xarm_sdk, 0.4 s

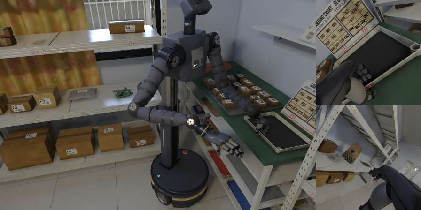R 548 -352 236, 54 6 -84, 84 4 54, 96, tips 15 -12 123, 21 106 124, 4 106 125, -13 107 122, -28 104 102. L 539 172 26, 0 0 -100, -58 -81 0, 30, tips 15 -24 124, 21 -69 125, 4 -70 125, -12 -70 122, -27 -72 109. Base. Camera 807 -1077 940, -60 61 -52, 73 68 -4
right.set_servo_cartesian([547.9, -352.0, 236.1, 147.4, -1.8, 94.0])
right.set_gripper_position(850)
right.move_thumb(15.0, -12.1, 123.0)
right.move_index(21.1, 105.7, 124.2)
right.move_middle(4.0, 106.4, 125.3)
right.move_ring(-12.5, 106.7, 121.6)
right.move_little(-28.2, 104.4, 102.2)
left.set_servo_cartesian([539.1, 172.2, 25.9, 180.0, 0.3, -35.4])
left.set_gripper_position(270)
left.move_thumb(14.6, -24.1, 124.3)
left.move_index(20.9, -69.3, 124.9)
left.move_middle(4.1, -69.8, 124.8)
left.move_ring(-12.4, -70.1, 121.7)
left.move_little(-27.5, -71.9, 108.9)
base.move(0.0, 0.0, 0.0)

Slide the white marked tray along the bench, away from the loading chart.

right.set_servo_cartesian([547.8, -351.9, 236.2, 147.4, -1.8, 94.0])
right.move_thumb(14.9, -12.0, 123.1)
right.move_index(21.1, 105.6, 124.3)
right.move_ring(-12.6, 106.7, 121.6)
right.move_little(-28.2, 104.3, 102.2)
left.set_servo_cartesian([539.1, 172.2, 21.2, 180.0, 0.2, -35.4])
left.set_gripper_position(216)
left.move_thumb(14.7, -28.6, 124.3)
left.move_index(20.9, -66.8, 124.9)
left.move_middle(4.1, -66.3, 124.8)
left.move_ring(-12.4, -65.6, 121.7)
left.move_little(-27.5, -67.4, 108.9)
